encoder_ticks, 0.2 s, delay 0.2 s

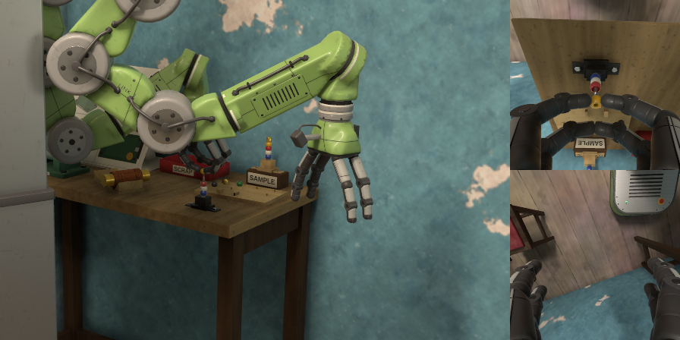R joints 33 -41 85 75 106 164 -17, 347 -370 981, 0 0 -100, 0 100 0, 126, tips 18 -74 147, 18 74 147, -18 74 147, -18 -74 147. L joints -11 -9 16 116 118 138 65, 449 167 909, 27 10 -96, -35 94 0, 9, tips 18 13 131, 18 -12 130, -18 -6 131, -18 6 131. Torso joints 758. Base. Camera -628 -1428 1395, 59 77 -24, 80 -60 3
2423,1577,3014,2896,3251,3914,1852,126,18,-74,147,18,74,147,-18,74,147,-18,-74,147,1927,1942,2232,3366,3396,3617,2787,9,18,13,131,18,-12,130,-18,-6,131,-18,6,131,758,0,0,2048

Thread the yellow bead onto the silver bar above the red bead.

2423,1576,3014,2897,3251,3914,1852,126,18,-74,147,18,74,147,-18,74,147,-18,-74,147,1926,1945,2202,3363,3435,3562,2831,0,18,12,130,18,-9,129,-18,-3,129,-18,3,128,758,0,0,2048
